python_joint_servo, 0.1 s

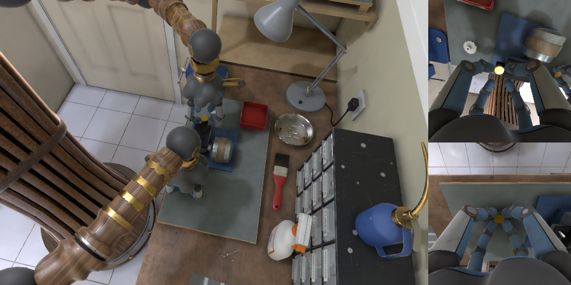R joints -4 61 -88 86 60 -90 22, 517 239 67, 0 0 -100, 39 92 0, 22, tips 0 -22 179, 21 0 179, 1 20 178, -21 1 179. L joints -81 -61 82 132 63 -103 -157, 430 451 160, 0 0 -100, 99 -15 0, 39, tips 0 29 179, 29 0 179, 0 -29 179, -29 0 179. Torso joints 492. Camera 722 25 876, -24 43 -87, 83 55 4
right.servo_j([-0.062, 1.058, -1.528, 1.497, 1.054, -1.573, 0.381])
right.gripper.move(0.022)
right.move_thumb(0.000, -0.022, 0.179)
right.move_index(0.021, 0.000, 0.179)
right.move_middle(0.001, 0.020, 0.178)
right.move_ring(-0.021, 0.001, 0.179)
left.servo_j([-1.421, -1.066, 1.429, 2.299, 1.093, -1.804, -2.739])
left.gripper.move(0.039)
left.move_thumb(0.000, 0.029, 0.179)
left.move_index(0.029, 0.000, 0.179)
left.move_middle(0.000, -0.029, 0.179)
left.move_ring(-0.029, 0.000, 0.179)
torso.move(0.492)

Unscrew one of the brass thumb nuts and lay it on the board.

right.servo_j([-0.062, 1.057, -1.528, 1.496, 1.054, -1.572, 0.379])
right.gripper.move(0.026)
right.move_thumb(0.000, -0.024, 0.178)
right.move_index(0.022, 0.000, 0.178)
right.move_middle(0.001, 0.022, 0.177)
right.move_ring(-0.023, 0.001, 0.178)
left.servo_j([-1.406, -1.056, 1.382, 2.284, 1.052, -1.771, -2.764])
left.gripper.move(0.040)
left.move_index(0.030, 0.000, 0.179)
left.move_middle(0.000, -0.030, 0.179)
left.move_ring(-0.030, 0.000, 0.179)
